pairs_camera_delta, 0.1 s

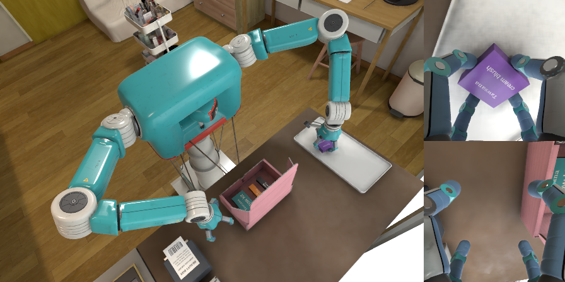R 10 274 868, 26 45 86, 96 -1 -28, 95, tips 0 -55 123, 54 0 123, 0 54 123, -54 0 123. L 477 10 1072, 15 55 82, -42 -72 56, 53, tips 0 33 123, 34 0 123, 0 -33 123, -32 0 124. Base. Camera 1739, -14 -55 -82

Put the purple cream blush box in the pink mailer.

R: grip=+1 thumb thumb_x=+0 thumb_y=+0 thumb_z=+0 index index_x=+0 index_y=+0 index_z=+0 middle middle_x=+0 middle_y=+0 middle_z=+0 ring ring_x=+0 ring_y=+0 ring_z=+0 | L: position x=-1 y=-3 z=-4 grip=-16 thumb thumb_x=+0 thumb_y=-4 thumb_z=-1 index index_x=-6 index_y=+0 index_z=-2 middle middle_x=+0 middle_y=+5 middle_z=-2 ring ring_x=+4 ring_y=+0 ring_z=-2
